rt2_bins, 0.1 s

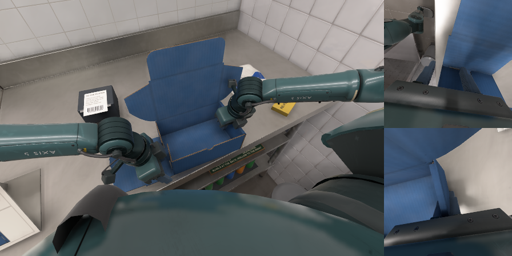R 418 -306 19, 29 -1 -96, -2 -100 1, 9. L 341 -51 36, 0 -34 -94, 100 -1 1, 60. Base. Head -24 51. Camera 98 -30 509, 57 -26 -78, -41 -91 0

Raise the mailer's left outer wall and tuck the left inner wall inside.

0 128 128 128 128 128 128 255 129 136 129 129 126 120 117 128 128 128 128 128
